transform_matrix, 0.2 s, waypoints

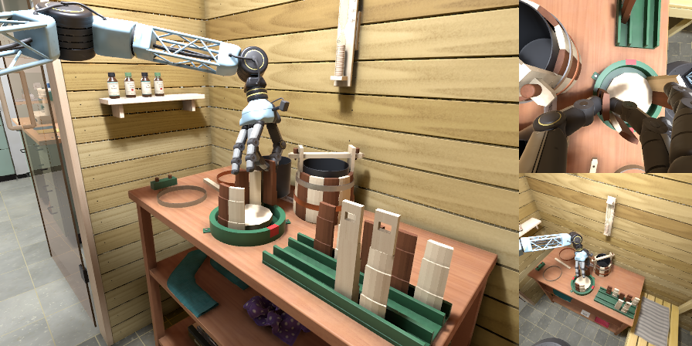R 626 -529 950, -28 -21 -93, -76 64 9, 5, tips 0 -16 175, 30 94 177, 0 12 177, -30 97 176. Camera -203 -622 1191, 94 14 -31, 14 -99 0
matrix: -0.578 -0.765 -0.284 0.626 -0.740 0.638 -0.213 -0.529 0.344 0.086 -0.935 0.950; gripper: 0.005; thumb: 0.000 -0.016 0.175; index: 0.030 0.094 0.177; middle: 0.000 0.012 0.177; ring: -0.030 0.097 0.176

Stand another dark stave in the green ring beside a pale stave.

matrix: -0.597 -0.751 -0.282 0.627 -0.726 0.655 -0.208 -0.528 0.341 0.081 -0.937 0.948; gripper: 0.000; thumb: 0.000 -0.003 0.169; middle: 0.000 -0.007 0.168
